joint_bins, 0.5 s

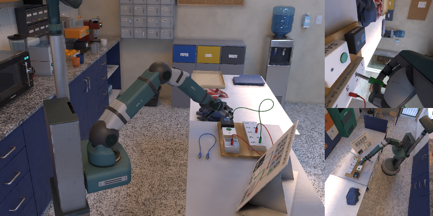R joints -15 47 83 -15 -60, 809 178 158, 71 -35 -61, 51 85 11, 1, tips 18 35 106, 19 56 107, 7 45 63. Torso joints 656. Base. Camera -195 -1120 855, 38 84 -38, 91 -40 1

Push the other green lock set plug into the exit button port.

126 147 124 109 108 0 128 123 131 127 133 131 128 128 128 128 128 128 128
